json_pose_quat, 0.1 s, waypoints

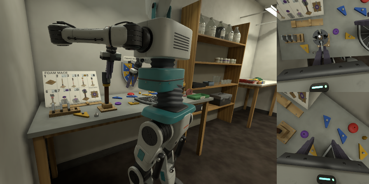R 466 -140 908, 37 9 -92, 24 -97 0, 78. L 379 142 1012, 24 -4 -97, -19 -98 -1, 6. Base. Camera -383 644 1100, 67 -71 -21, -72 -69 3
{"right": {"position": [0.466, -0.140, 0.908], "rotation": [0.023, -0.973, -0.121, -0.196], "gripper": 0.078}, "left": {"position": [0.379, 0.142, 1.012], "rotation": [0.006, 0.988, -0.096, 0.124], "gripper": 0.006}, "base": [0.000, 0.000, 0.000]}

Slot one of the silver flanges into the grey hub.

{"right": {"position": [0.466, -0.139, 0.909], "rotation": [0.026, -0.973, -0.123, -0.194]}, "left": {"position": [0.379, 0.142, 1.008], "rotation": [0.011, 0.988, -0.097, 0.119], "gripper": 0.000}}
